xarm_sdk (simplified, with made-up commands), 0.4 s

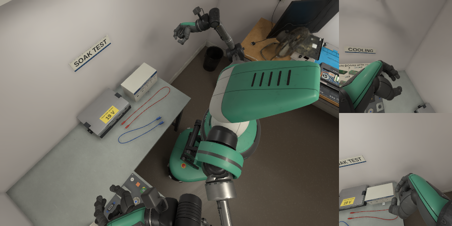R 411 -322 420, 35 59 -73, 77 -62 -13, 8, tips 17 29 106, 18 60 107, 6 44 74, -10 40 66, -21 39 59. L 318 442 585, 78 -26 -58, -32 -95 0, 21, tips 15 -28 124, 24 -64 126, 6 -65 125, -10 -40 66, -21 -39 60. Base. Camera 196 362 1059, 12 -39 -91, -92 -38 4
right.set_servo_cartesian([411.0, -321.8, 419.6, -169.6, -42.1, 44.3])
right.set_gripper_position(70)
right.move_thumb(17.4, 29.1, 105.8)
right.move_index(18.3, 60.5, 106.7)
right.move_middle(6.0, 43.6, 73.6)
right.move_ring(-9.9, 40.0, 65.9)
right.move_little(-21.1, 38.8, 58.8)
left.set_servo_cartesian([318.0, 442.1, 585.2, -179.7, -54.8, -18.8])
left.set_gripper_position(190)
left.move_thumb(15.1, -27.9, 124.4)
left.move_index(23.7, -63.5, 125.7)
left.move_middle(6.2, -65.2, 125.4)
left.move_ring(-9.8, -40.4, 66.3)
left.move_little(-21.0, -39.1, 59.9)
base.move(0.0, 0.0, 0.0)

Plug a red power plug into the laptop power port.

right.set_servo_cartesian([429.5, -264.1, 322.1, -173.6, -37.8, 52.2])
right.set_gripper_position(69)
right.move_thumb(17.5, 30.1, 106.6)
right.move_index(18.1, 64.0, 107.5)
right.move_middle(5.9, 43.7, 73.7)
right.move_ring(-10.0, 40.3, 66.0)
right.move_little(-21.2, 39.7, 58.8)
left.set_servo_cartesian([316.8, 442.8, 585.1, -179.7, -54.9, -18.8])
left.set_gripper_position(35)
left.move_thumb(16.0, -36.4, 122.4)
left.move_index(22.9, -60.4, 124.4)
left.move_middle(6.1, -60.8, 124.2)
left.move_ring(-9.7, -40.3, 63.8)
left.move_little(-21.1, -39.1, 57.8)
base.move(0.0, 0.1, 0.0)
